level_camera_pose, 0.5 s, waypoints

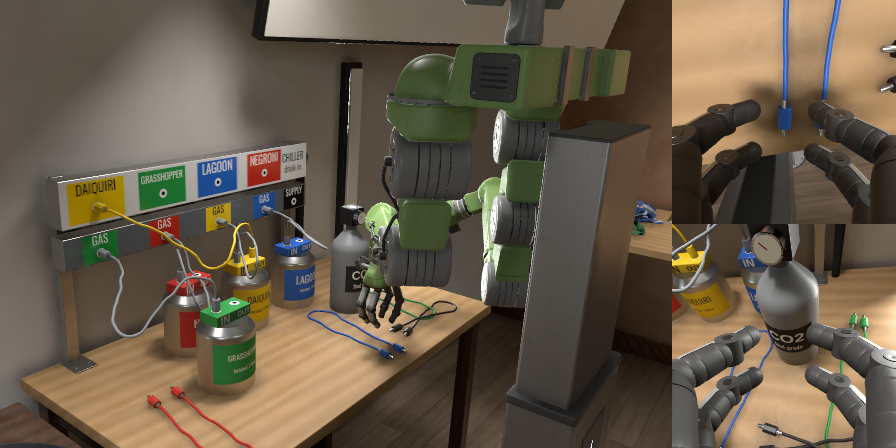R 219 495 1637, -78 51 37, 50 14 86, 33, tips 18 -25 147, 18 25 147, -18 24 147, -18 -25 147. L 134 670 1440, 0 100 -1, 76 1 65, 34, tips 19 25 147, 18 -25 147, -18 -25 146, -18 25 146. Base. Camera 767, 1 28 96, 100 -4 0
R555624659422551537550514586033t500500500i500500500m500500500r500500500 L534667610500600499576501565034t500500500i500500500m500500500r500500500 B500500500

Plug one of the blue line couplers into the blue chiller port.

Rr500499500 L534675610501600499577500564034t500501500
